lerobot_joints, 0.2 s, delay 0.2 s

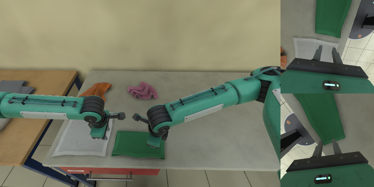R joints 85 27 -108 129 70 -79 34, 379 -65 915, 6 -1 -100, 95 -32 6, 34. L joints 80 46 -100 132 69 -81 -6, 409 162 926, 6 -1 -100, -100 7 -6, 35. Torso joints 688. Base. Head 0 46. Camera 136 1 1480, 69 0 -72, 0 -100 0
{"right_j1.pos": 85.3, "right_j2.pos": 27.3, "right_j3.pos": -108.1, "right_j4.pos": 129.2, "right_j5.pos": 69.9, "right_j6.pos": -78.7, "right_j7.pos": 33.6, "right_grip.pos": 31, "left_j1.pos": 80.3, "left_j2.pos": 46.3, "left_j3.pos": -100.4, "left_j4.pos": 131.7, "left_j5.pos": 69.4, "left_j6.pos": -81.3, "left_j7.pos": -6.2, "left_grip.pos": 32, "t1.pos": 687.6, "forward.pos": 0.0, "left.pos": 0.0, "turn_left.pos": 0.0, "pan.pos": -0.1, "tilt.pos": 45.8}

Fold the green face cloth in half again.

{"right_j1.pos": 82.5, "right_j2.pos": 21.2, "right_j3.pos": -104.4, "right_j4.pos": 123.1, "right_j5.pos": 72.6, "right_j6.pos": -80.9, "right_j7.pos": 48.7, "right_grip.pos": 31, "left_j1.pos": 82.2, "left_j2.pos": 51.1, "left_j3.pos": -99.2, "left_j4.pos": 128.2, "left_j5.pos": 74.5, "left_j6.pos": -80.4, "left_j7.pos": -14.2, "left_grip.pos": 32, "t1.pos": 688.3, "forward.pos": -0.1, "left.pos": 0.2, "turn_left.pos": 0.0, "pan.pos": -0.1, "tilt.pos": 45.8}
